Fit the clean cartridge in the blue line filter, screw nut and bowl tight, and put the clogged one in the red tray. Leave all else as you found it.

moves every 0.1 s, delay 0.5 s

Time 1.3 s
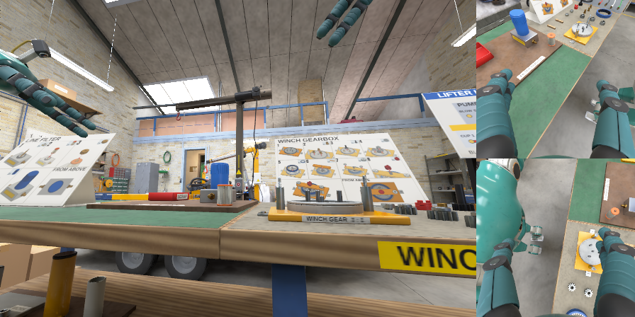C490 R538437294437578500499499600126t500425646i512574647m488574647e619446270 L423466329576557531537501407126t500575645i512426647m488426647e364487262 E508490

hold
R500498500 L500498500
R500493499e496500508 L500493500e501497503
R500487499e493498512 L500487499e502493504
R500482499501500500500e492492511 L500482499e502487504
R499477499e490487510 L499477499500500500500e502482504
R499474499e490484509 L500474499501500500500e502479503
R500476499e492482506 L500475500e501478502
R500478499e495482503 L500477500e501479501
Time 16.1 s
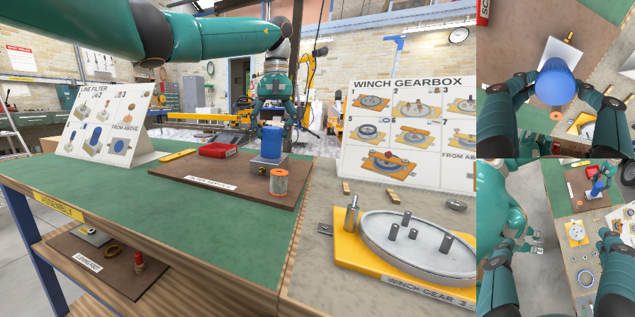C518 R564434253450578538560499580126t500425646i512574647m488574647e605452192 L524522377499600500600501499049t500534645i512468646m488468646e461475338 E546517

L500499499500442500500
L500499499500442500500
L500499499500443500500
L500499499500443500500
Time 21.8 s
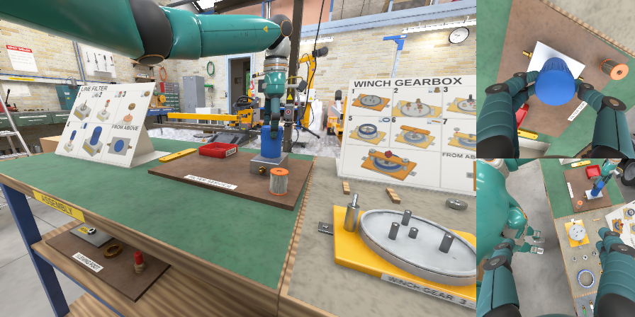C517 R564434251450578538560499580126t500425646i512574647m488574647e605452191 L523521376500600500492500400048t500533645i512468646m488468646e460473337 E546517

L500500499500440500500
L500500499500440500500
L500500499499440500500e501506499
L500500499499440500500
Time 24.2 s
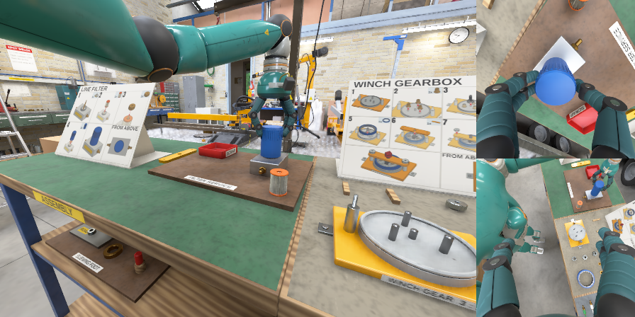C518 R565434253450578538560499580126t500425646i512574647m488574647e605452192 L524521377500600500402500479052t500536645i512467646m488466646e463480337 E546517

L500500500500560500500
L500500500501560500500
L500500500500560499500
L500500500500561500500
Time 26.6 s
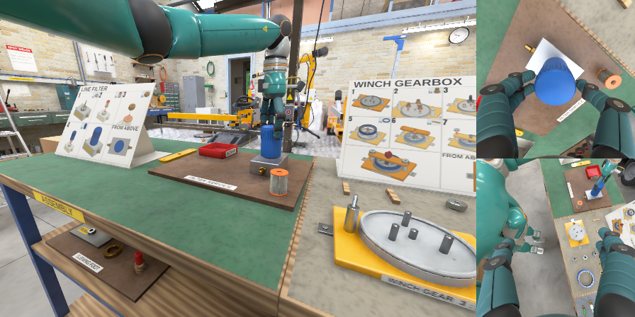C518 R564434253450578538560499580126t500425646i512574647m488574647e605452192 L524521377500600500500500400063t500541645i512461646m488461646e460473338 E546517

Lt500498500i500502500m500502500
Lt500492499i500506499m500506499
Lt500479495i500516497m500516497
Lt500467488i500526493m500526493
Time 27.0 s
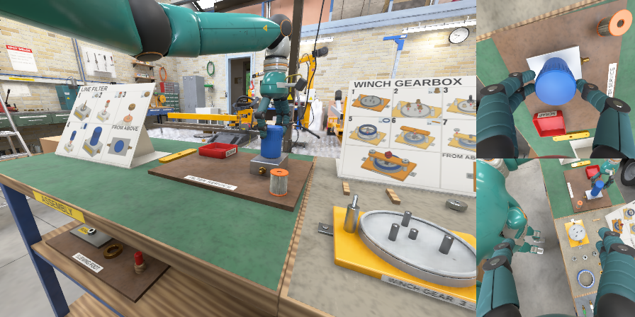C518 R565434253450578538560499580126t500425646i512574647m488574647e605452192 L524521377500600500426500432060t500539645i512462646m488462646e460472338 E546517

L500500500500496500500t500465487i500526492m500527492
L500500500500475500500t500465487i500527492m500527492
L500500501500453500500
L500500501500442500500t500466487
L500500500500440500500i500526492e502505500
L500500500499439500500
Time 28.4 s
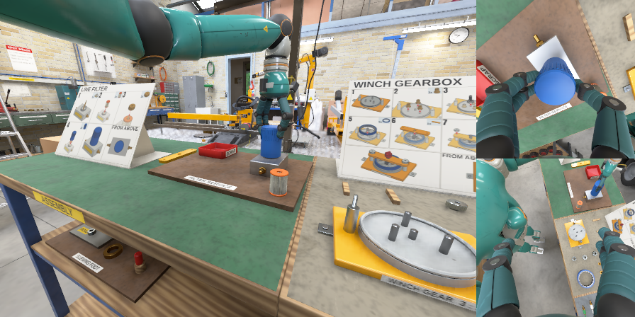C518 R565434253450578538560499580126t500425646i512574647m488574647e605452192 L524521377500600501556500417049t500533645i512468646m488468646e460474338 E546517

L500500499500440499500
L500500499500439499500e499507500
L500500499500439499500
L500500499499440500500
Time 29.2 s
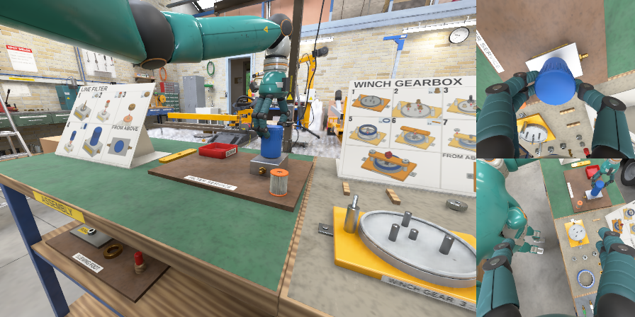C518 R564434253450578538560499580126t500425646i512574647m488574647e605452192 L524521377500600500569500572049t500533645i512468646m488468646e461476338 E546517

L501500499500439500500
L501501499500440500500
L501501500500440500500
L501501500500439500500
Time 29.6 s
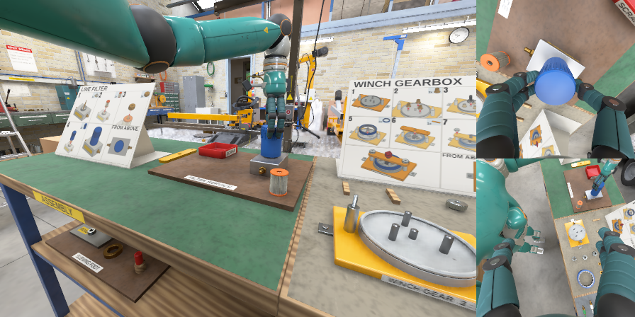C518 R564434253450578538560499580126t500425646i512574647m488574647e605452192 L523521377500600500488500599048t500533645i512468646m488468646e462477338 E546517

L501501500500443500500t500475492i500519495m500520495e503507499
L501501500500464500500t500491498i500507499m500507499
L500501500500486500500t500501500i500499500m500499500
Lt500502500i500498500m500498500
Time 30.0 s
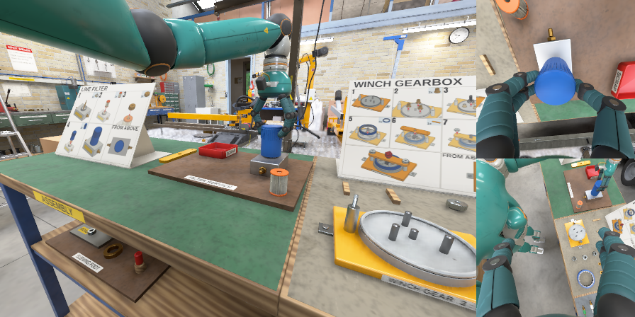C518 R565434253450578538560499580126t500425646i512574647m488574647e605452192 L524521377500600500415500553048t500533645i512468646m488468646e462478338 E546517

L500501500500505500500t500503500i500497500m500497500
L500501501500525500500t500503500i500496500m500496500
L500500501500546500500t500505500i500494500m500494500
L500499500500557500500t500503500m500496500
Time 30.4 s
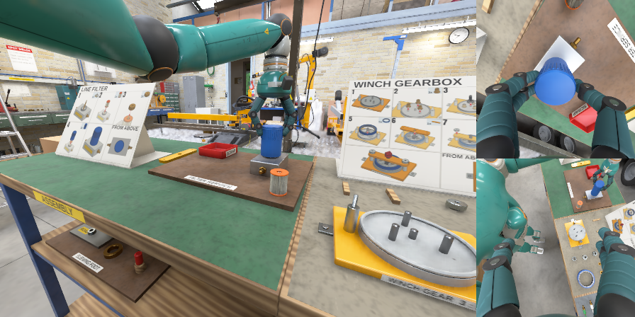C517 R565434253450578538560499580126t500425646i512574647m488574647e605452192 L524521377500600500402500481049t500534645i512468646m488468646e463480337 E546517

L500499500500559500500i500497500
L500499500501559500500
L500499501501559500500
L500500500500559500500
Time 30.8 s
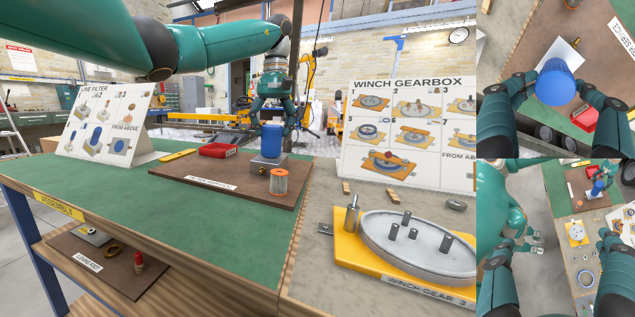C517 R564434251450578538560499580126t500425646i512574647m488574647e605452191 L523521376500600500400500493056t500538645i512465646m488464646e462480336 E546517

L500500500500559500500
L500500500500560500500
L500500500500556500500t500496500i500504500m500504500
L500500500500535500500t500489500i500511500m500511500
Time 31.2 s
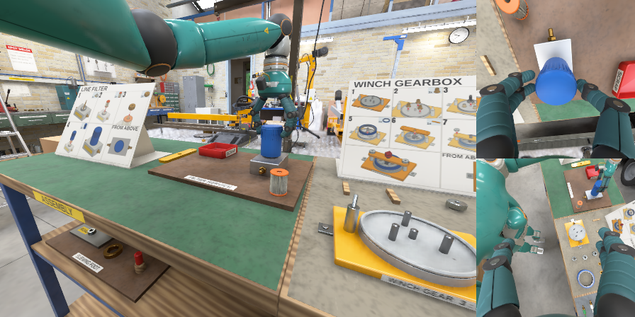C518 R565434253450578538560499580126t500425646i512574647m488574647e605452192 L524521377500600500429500571063t500540645i512461646m488461646e462478338 E546517

Lt500491500i500506500m500507500
Lt500501500i500502500m500502500
Lt500492499i500506499m500506499
Lt500478495i500516497m500516497
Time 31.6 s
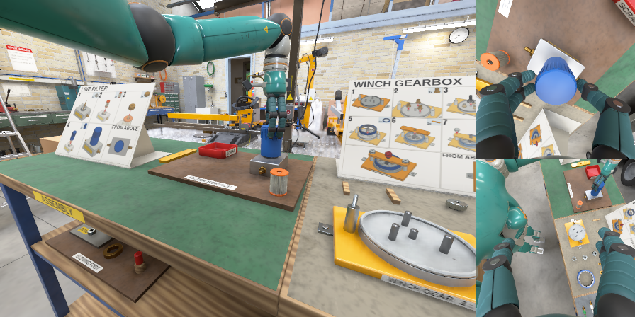C518 R564434253450578538560499580126t500425646i512574647m488574647e605452192 L524521377500600500509500600063t500540645i512461646m488461646e461476338 E546517

Lt500466488i500525493m500526493
L500500500500496500500t500465487i500526493m500526492
L500500500500478500500t500464486i500527492m500528491
L500500499500458500500t500465487m500528492
L500500499500450500500e501506499
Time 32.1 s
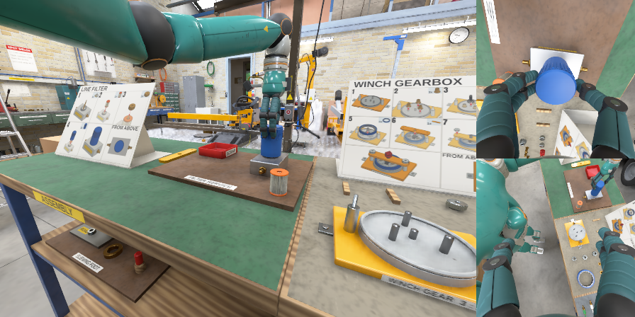C518 R565434253450578538560499580126t500425646i512574647m488574647e605452192 L524521377500600500539500592054t500537645i512466647m488466647e461475338 E546517

L500500499500450500500
L500500499500451500500
L500500499500451500500
L500500499500451500500
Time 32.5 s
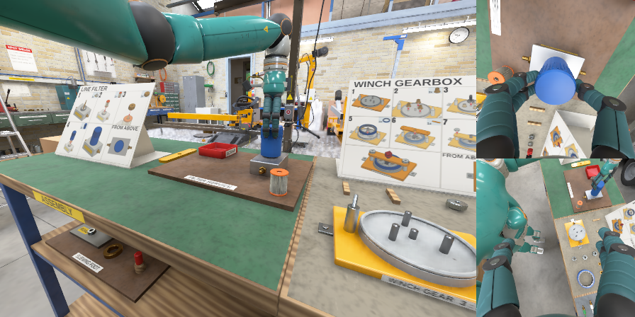C517 R564434251450578538560499580126t500425646i512574647m488574647e605452191 L523521376500600500518500598049t500534645i512468646m488468646e461476336 E546517

L500500499500451500500
L500499500499452500500
L500498500499453500500
L500498500500453500500
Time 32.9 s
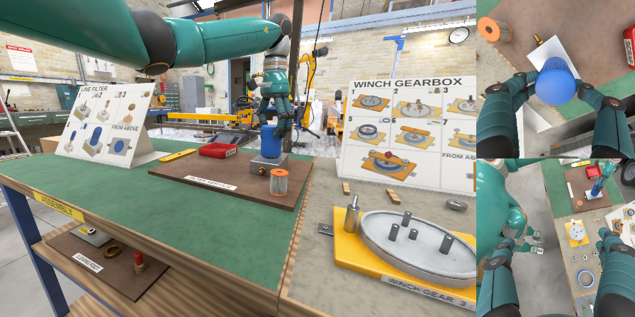C518 R565434253450578538560499580126t500425646i512574647m488574647e605452192 L524521377500600500447500585049t500534645i512468646m488468646e462477338 E546517

L500498500500456500500
L500499500500472500500
L500499500500489500500
hold
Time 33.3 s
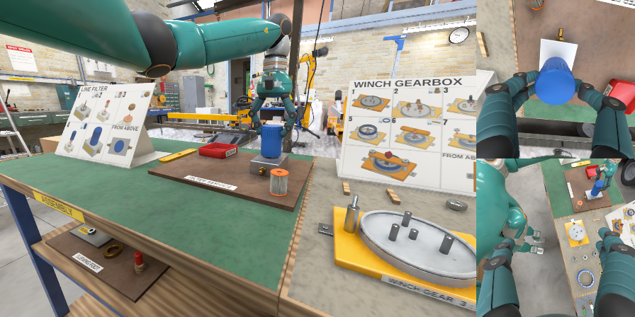C518 R565434253450578538560499580126t500425646i512574647m488574647e605452192 L524521377500600500404500530049t500534645i512468646m488468646e462478337 E546517

hold
L500495500
L500489500
L500480500
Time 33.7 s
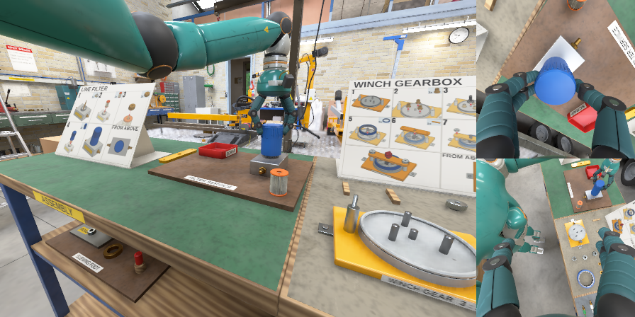C518 R564434253450578538560499580126t500425646i512574647m488574647e605452192 L524520377500600500402500479049t500534645i512468646m488468646e462479337 E546517

L499473500
L497466500
L492465501500501500500
L483472503500502500500e486478503
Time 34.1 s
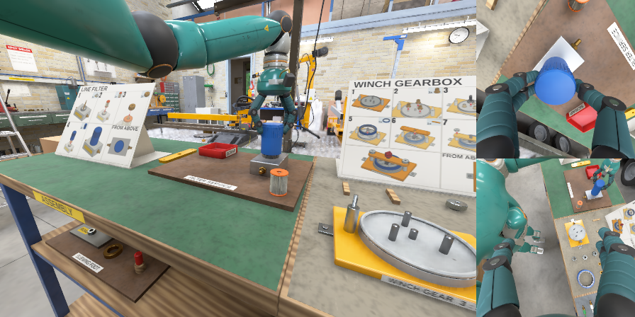C518 R565434253450578538560499580126t500425646i512574647m488574647e605452192 L524519377500600500402500479049t500534645i512468646m488468646e463479337 E546517

L473481505500504500500e473478504
L461490507500505500500e460482504
L453497508500506500500e453483502
L450506509500506500500e451488499
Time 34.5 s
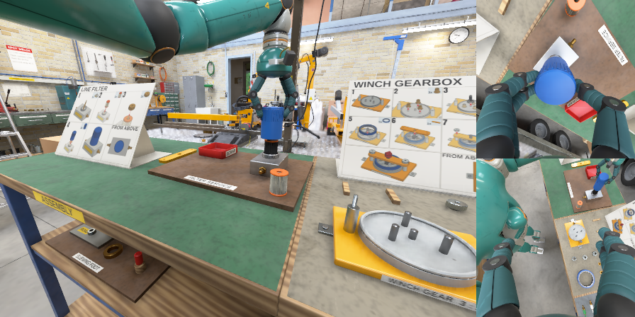C518 R564434253450578538560499580126t500425646i512574647m488574647e605452192 L523508377500600500402500479049t500534645i512468646m488468646e464473337 E546517

L451509509500506500500
L452515508499506500500
L454521508499507500500
L457525508500507500500
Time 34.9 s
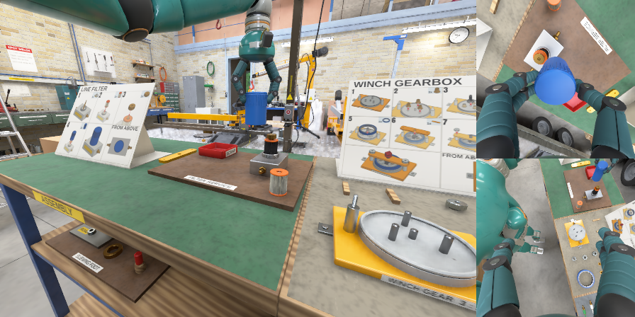C518 R564434253450578538560499580126t500425646i512574647m488574647e605452192 L509499380500600500401500485049t500534645i512468646m488468646e453464339 E546517

L459529508500506501500
L464531507500506500500
L471532506500506500500
L480531504500506500500
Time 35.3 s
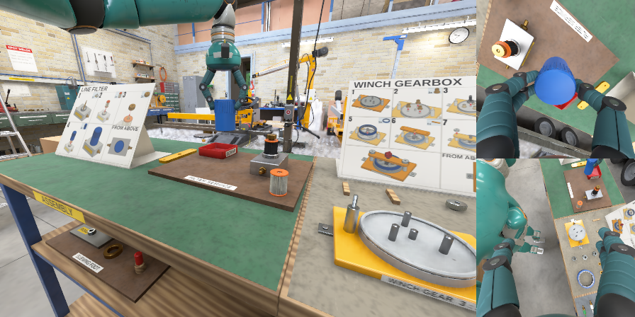C517 R565434253450578538560499580126t500425646i512574647m488574647e605452192 L489505383500600500400500494049t500534645i512468646m488468646e433462338 E546517

L487530503500505500500
L494525501501504500500
L498520500
L500512500500501500500
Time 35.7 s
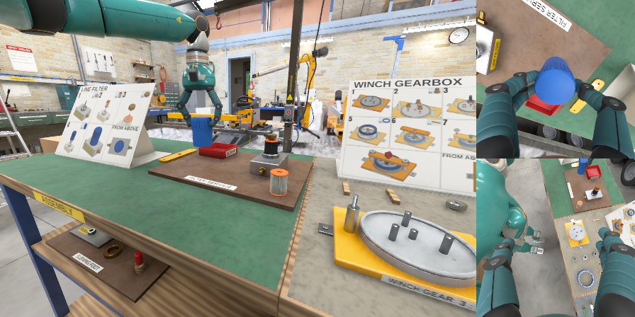C518 R565434253450578538560499580126t500425646i512574647m488574647e605452192 L474516386500600500400500502049t500534645i512468646m488468646e420463335 E546517

L501507500
hold
hold
hold
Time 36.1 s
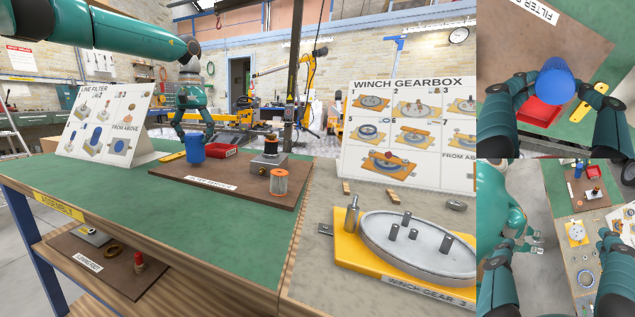C518 R565434253450578538560499580126t500425646i512574647m488574647e605452192 L467530387500600500401500511049t500534645i512468646m488468646e415466333 E546517

Lt500482495i500514497m500514497
Lt500501500i500501500m500501500
L500500500t500501500i500499500m500499500
L500499500t500502500i500497500m500497500
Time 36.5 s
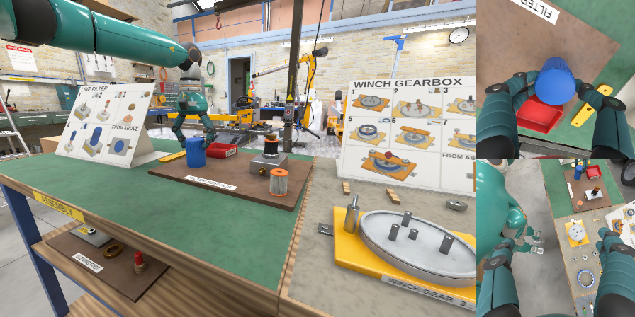C518 R564434253450578538560499580126t500425646i512574647m488574647e605452192 L467532387500600500401500511049t500534645i512468646m488468646e415467333 E546517

L500495500t500502500i500496500m500496500
L500490500500501500500t500507500i500491500m500492500
L501482500500503500500t500510500i500490500m500490500
L502476499500506500500t500503500i500496500m500496500
L506474499500515500500t500503500i500497500m500496500
L510476498500526501500t500500501m500499500
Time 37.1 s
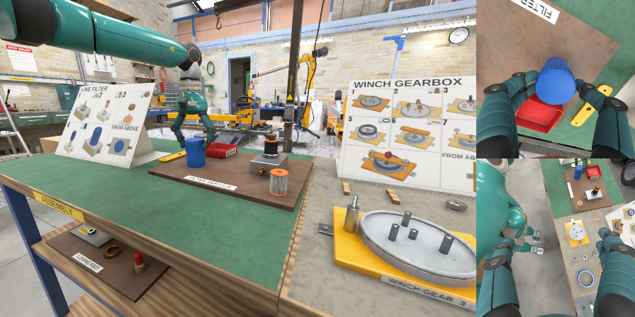C518 R565434253450578538560499580126t500425646i512574647m488574647e605452192 L467532387500600500401500511054t500537645i512466646m488466647e415467333 E546517

L514482497500538501500i500499500m500499500
L518486496500547500500t500499500i500501500m500501500
L520489496500552500500t500495500i500504500m500503500
L520490497500554500500t500497500i500503500
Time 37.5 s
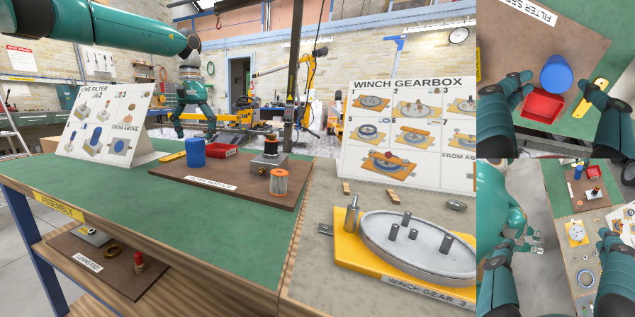C518 R564434253450578538560499580126t500425646i512574647m488574647e605452192 L468524387500600500402500518070t500544645i512458646m488457647e416465333 E546517

L520491497500554500500t500494500i500505500m500505500
L520492496501554500500t500499500i500501500m500502500
L520494496501554500500t500496500i500503500m500503500
L520496496500554500500t500499500i500501500m500501500
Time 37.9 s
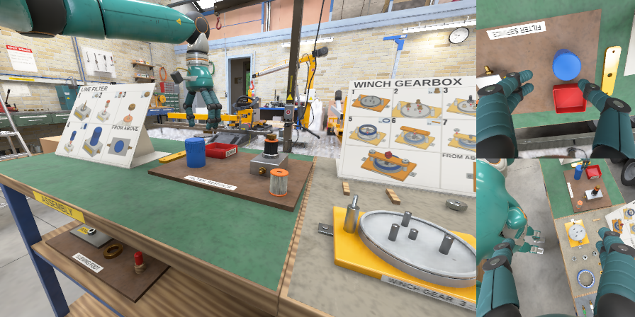C518 R565434253450578538560499580126t500425646i512574647m488574647e605452192 L475516386500600500429500570070t500544646i512457647m488457647e419464335 E546517

L520499497500554500500
L519500497501554500500
L518501497501554500500t500496500i500503500m500503500
L519501496500554500500t500498500
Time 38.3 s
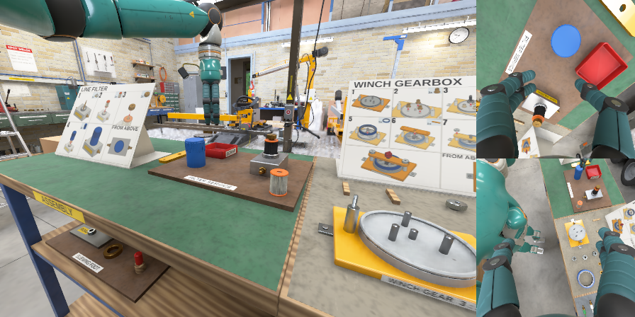C518 R565434253450578538560499580126t500425646i512574647m488574647e605452192 L482513385500600500491500600062t500539646i512461647m488461647e425465336 E546517

L519501497500554500500t500495499i500504500m500504500
L518502497500554500500t500499500
L519502496501554500500t500497500
L519501496501555500500t500500501
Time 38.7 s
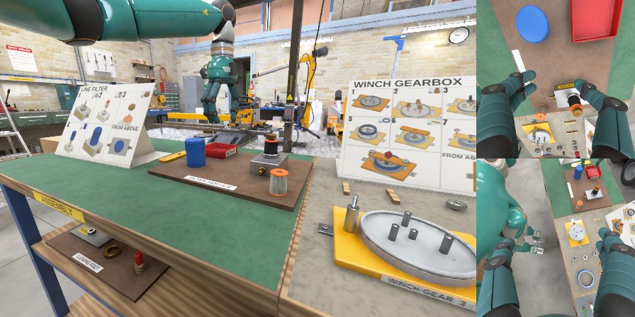C518 R565434253450578538560499580126t500425646i512574647m488574647e605452192 L491512383500600500572500569060t500538646i512462647m488461647e432466338 E546517

L519501497500555500500t500496499i500503499m500503499
L519501497500554500500t500499500i500503500m500503500
L519502497501554500500t500496499m500503500
L519501497501554500500t500499500i500502500m500503500
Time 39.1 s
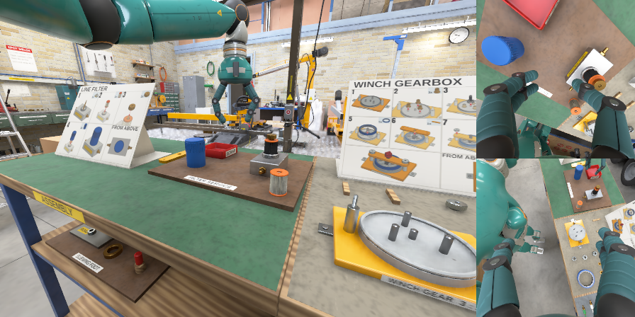C518 R565434253450578538560499580126t500425646i512574647m488574647e605452192 L499512382500600500600500496052t500535645i512465647m488465647e438467339 E546517

L518501497500554500500t500496500i500502500
L518501496500554500500t500499500i500502500m500502500
L519501496500554500500t500496500i500503500m500503500
L519501497500553500500t500500501m500502500
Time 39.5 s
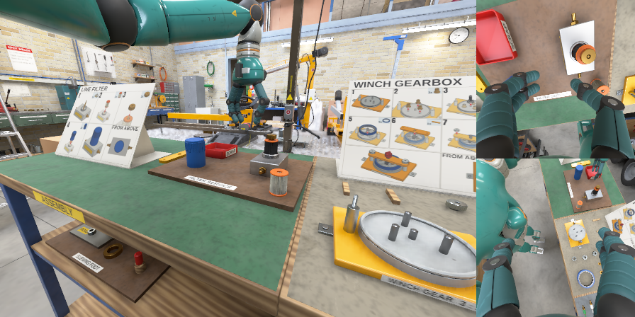C518 R565434253450578538560499580126t500425646i512574647m488574647e605452192 L508513380500600500566500425048t500532645i512468646m488467646e445468339 E546517

L517502497500549500500t500497500m500502500
L515501497500542499500t500501500i500500501m500501500
L510501498500530499500i500501500
L506500499501519500500
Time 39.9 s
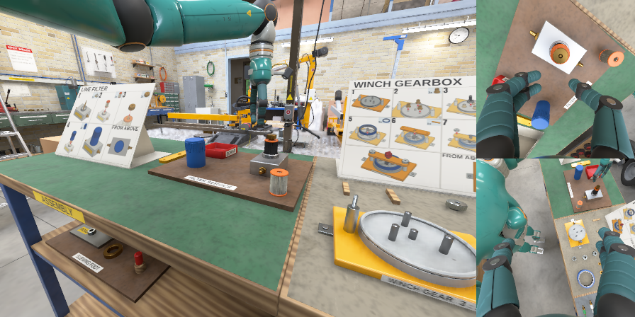C518 R565434253450578538560499580126t500425646i512574647m488574647e605452192 L516513378500600500492500400043t500529645i512470646m488470646e452468339 E546517

L503500500501509500500i500501500
hold
hold
hold
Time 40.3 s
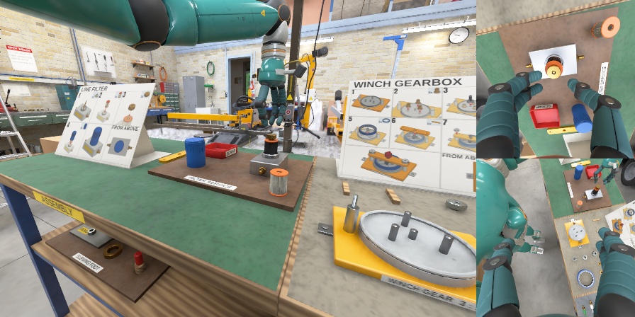C518 R565434253450578538560499580126t500425646i512574647m488574647e605452192 L522514377500600500436500423039t500528645i512471646m488472646e459468338 E546517

hold
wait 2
L499502500t500499500m500501500
L499505500t500498500i500502500m500502500
L499509500t500496499i500504499m500503499
